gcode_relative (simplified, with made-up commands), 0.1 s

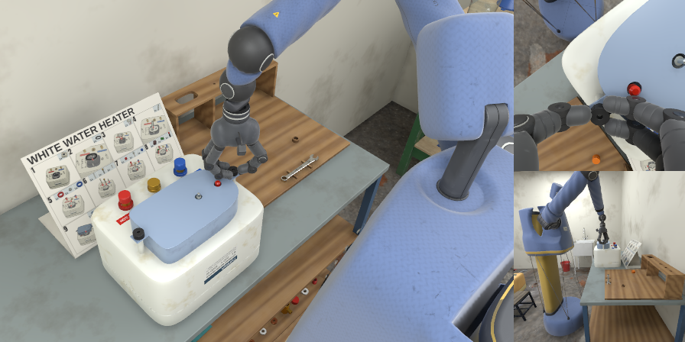R 554 -52 261, 0 0 -100, 56 83 0, 14, tips 0 -21 158, 15 14 160, -15 17 160. Base. Camera -84 528 1113, 50 -52 -70, -67 -74 7

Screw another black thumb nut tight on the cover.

G91 G1 X-0.5 Y0.0 Z-0.3 A-0.1 B0.0 C-8.1 S0.0
M100 (thumb) 0.0 -1.7 1.2
M100 (middle) 0.0 2.1 1.4
